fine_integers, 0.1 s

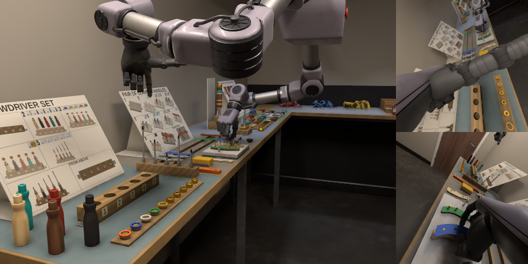R 332 -279 897, -1 0 -100, 26 97 0, 10, tips 15 28 109, 22 60 110, 5 45 63, -12 43 55, -28 40 51. L 390 329 1122, -9 15 -99, -49 85 17, 76, tips 122 -1 32, 30 -143 97, 5 -40 64, -11 -38 59, -27 -36 55. Base. Camera -73 1118 1196, 36 -92 -18, -93 -37 0
33181,-27861,89744,-4028,-31069,-20,954,1489,2791,10877,2201,5968,10986,500,4521,6300,-1180,4301,5542,-2767,3984,5143,39021,32925,112232,7958,-29789,-2560,7588,12196,-66,3179,3026,-14292,9707,500,-4016,6373,-1124,-3775,5895,-2672,-3564,5474,0,0,0

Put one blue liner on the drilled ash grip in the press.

33194,-27920,89282,-4153,-30974,31,0,1615,3591,10547,2104,5192,10576,500,4523,6291,-1167,4306,5534,-2744,3992,5136,39025,32933,112238,7958,-29789,-2561,7590,12227,-107,3218,3075,-14298,9697,500,-3991,6445,-1085,-3707,5865,-2695,-3479,5525,-5,1,0
